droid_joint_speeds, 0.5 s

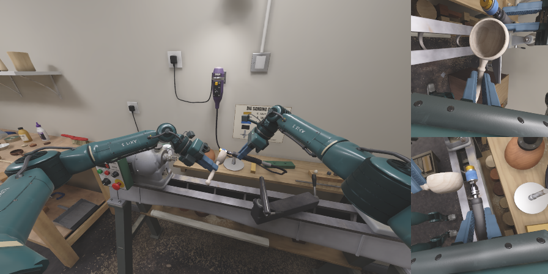R joints 92 -2 -80 27 -70 82 -62, 626 40 194, -2 52 -85, 100 2 -1, 20. L joints 80 55 -77 99 -63 55 25, 510 129 191, 18 -75 -64, -22 -66 72, 11. Torso joints 501. Base. Head 18 26. Camera 117 29 511, 86 28 -43, 31 -95 0

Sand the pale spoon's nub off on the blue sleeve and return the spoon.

[0.00, 0.00, 0.00, 0.00, 0.00, 0.00, 0.00, 1.00, -0.01, 0.01, 0.01, 0.02, -0.02, -0.02, 0.04, 1.00, 0.002, 0.000, 0.000, 0.000, 0.00, 0.00]
